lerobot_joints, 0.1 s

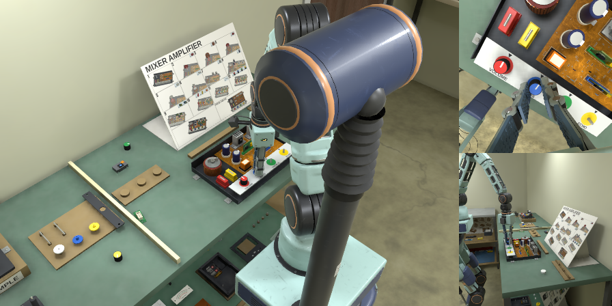R joints 33 27 0 124 1 29 -84, 361 -216 909, 1 0 -100, 77 -64 1, 21. Torso joints 397. Base. Camera -273 573 1904, 51 -53 -68, -72 -70 1
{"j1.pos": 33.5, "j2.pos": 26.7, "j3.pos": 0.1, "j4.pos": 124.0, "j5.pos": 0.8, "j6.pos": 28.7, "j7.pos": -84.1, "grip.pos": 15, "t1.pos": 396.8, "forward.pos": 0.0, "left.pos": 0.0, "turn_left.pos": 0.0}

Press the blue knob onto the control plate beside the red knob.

{"j1.pos": 33.5, "j2.pos": 26.3, "j3.pos": 0.2, "j4.pos": 124.2, "j5.pos": 0.8, "j6.pos": 29.0, "j7.pos": -84.1, "grip.pos": 0, "t1.pos": 396.8, "forward.pos": 0.0, "left.pos": -0.2, "turn_left.pos": 0.0}
